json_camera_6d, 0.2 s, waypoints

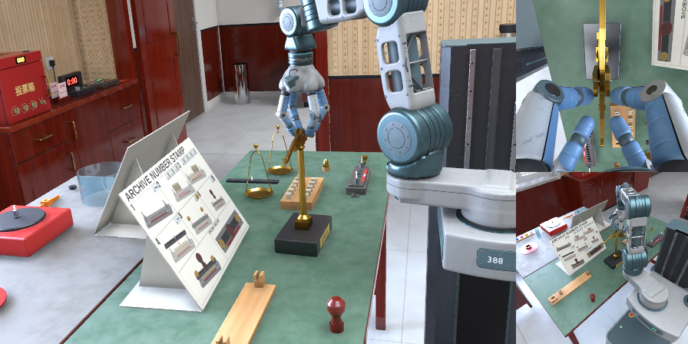R 115 -112 1398, 7 94 33, -42 -27 87, 36, tips 0 -27 157, 28 0 157, 0 28 157, -27 0 157. Base. Camera 1413, -7 -94 -33
{"arm": {"position": [0.115, -0.112, 1.398], "rotation": [-0.905, 0.198, -0.377, -0.420, -0.268, 0.867], "gripper": 0.036, "thumb": [0.000, -0.027, 0.157], "index": [0.028, 0.000, 0.157], "middle": [0.000, 0.028, 0.157], "ring": [-0.027, 0.000, 0.157]}, "base": [0.000, 0.000, 0.000]}

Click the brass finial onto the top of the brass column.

{"arm": {"position": [0.113, -0.140, 1.389], "rotation": [-0.905, 0.198, -0.377, -0.420, -0.267, 0.868], "gripper": 0.036, "thumb": [0.000, -0.027, 0.157], "index": [0.028, 0.000, 0.157], "middle": [0.000, 0.028, 0.157], "ring": [-0.027, 0.000, 0.157]}, "base": [0.001, 0.000, 0.001]}
